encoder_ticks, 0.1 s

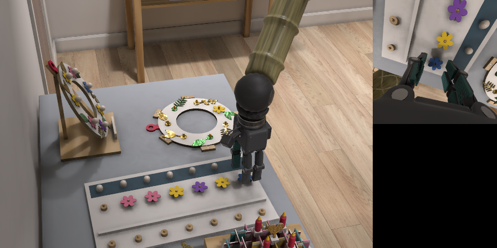R joints 139 34 37 129 114 53 42, 564 -144 54, 0 -1 -100, 44 -90 1, 47. Torso joints 501. Camera 617 842 961, 8 -78 -62, -99 -11 1
3628,2430,2469,3510,3340,2653,2524,47,501

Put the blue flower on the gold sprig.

3626,2431,2468,3511,3336,2650,2524,47,501
